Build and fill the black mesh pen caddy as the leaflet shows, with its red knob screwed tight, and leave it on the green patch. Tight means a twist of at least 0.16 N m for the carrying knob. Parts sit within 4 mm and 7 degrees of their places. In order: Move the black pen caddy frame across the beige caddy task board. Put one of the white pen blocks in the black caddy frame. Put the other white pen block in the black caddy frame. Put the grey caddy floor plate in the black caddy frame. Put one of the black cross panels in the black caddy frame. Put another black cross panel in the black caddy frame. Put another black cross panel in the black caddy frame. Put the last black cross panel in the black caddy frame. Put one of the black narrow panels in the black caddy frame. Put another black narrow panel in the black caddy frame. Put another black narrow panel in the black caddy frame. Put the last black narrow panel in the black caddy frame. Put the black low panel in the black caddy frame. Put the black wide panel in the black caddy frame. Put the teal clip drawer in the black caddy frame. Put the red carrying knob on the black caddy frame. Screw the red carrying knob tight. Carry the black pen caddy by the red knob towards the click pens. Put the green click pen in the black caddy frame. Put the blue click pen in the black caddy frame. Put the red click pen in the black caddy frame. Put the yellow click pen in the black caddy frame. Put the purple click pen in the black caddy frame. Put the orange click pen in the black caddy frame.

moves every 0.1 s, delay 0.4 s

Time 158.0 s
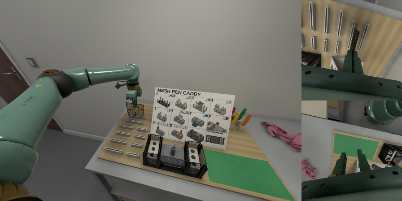C534 R609572280500600500402500479029e627524211 L474598370500600502521498598002e416537324

L547491468
L550491472
L551490473
L550490473
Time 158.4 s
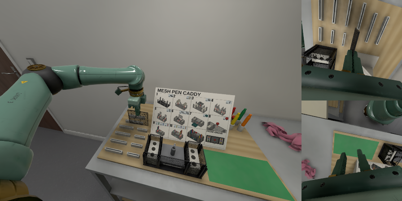C534 R609572280500600500402500479029e627524211 L485595350500600501521499598002e417532324

L550490473
L549491473
L546492472
L534500475501500499500
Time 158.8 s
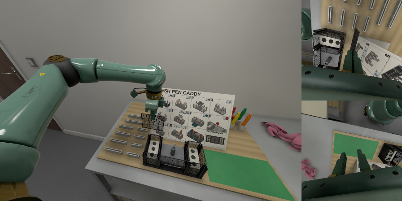C534 R609571280500600500402500479029e627524211 L503591340499600500521500598002e430528326

L520507481
L508507490
L502503497
hold
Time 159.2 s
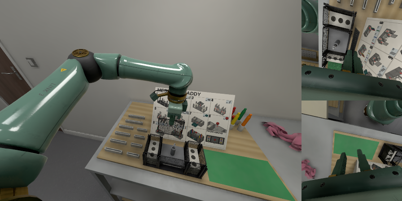C534 R609571280500600500402500479029e627524211 L524588327499600500521500598002e452524325

hold
hold
hold
hold
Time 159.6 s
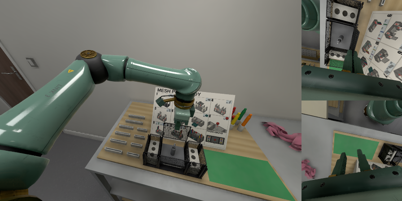C534 R609571280500600500402500479029e627524211 L527590324500600500521500598002e455524325

L498499499
hold
L499500500
L500500500
hold
L500500500
L501502501499501500500
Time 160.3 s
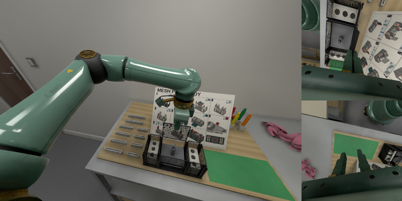C534 R609571280500600500402500479029e627524211 L526590324500600500521500598002e454524325

L501507501
L501512501499500499500
L500521500
L499532500
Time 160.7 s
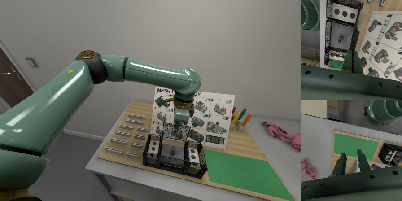C534 R609571280500600500402500479029e627524211 L526591325500600500522500598002e454525325

L500540499
L500541499
L500534499
L500523499
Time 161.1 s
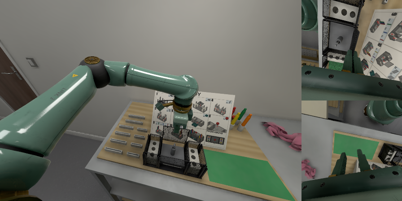C534 R609571280500600500402500479029e627524211 L527600325501600499522501598002e455531326

L500512499
L500505499
hold
hold
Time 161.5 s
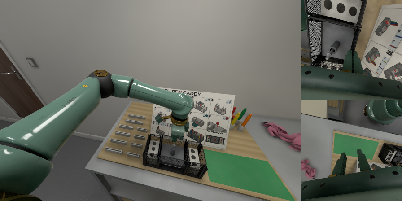C534 R609571280500600500402500479029e627524211 L527614325501600499521501598002e456540327

L499504500500501500511
hold
hold
hold
hold
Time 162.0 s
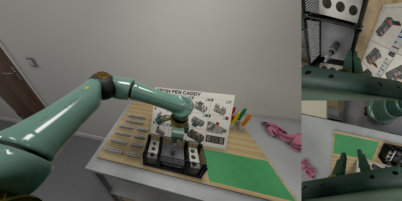C534 R609571280500600500402500479029e627524211 L527615325501600499521501598002e457540327

L500499499
hold
hold
hold
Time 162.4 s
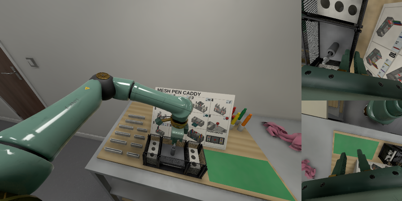C534 R609571280500600500402500479029e627524211 L527616325500600499522501598013e456541327

R500489500 L499484500e498487499
R500477500 L498468500e496476498
R499469499 L490459502
R499469499 L479460505
R499476500 L465467509
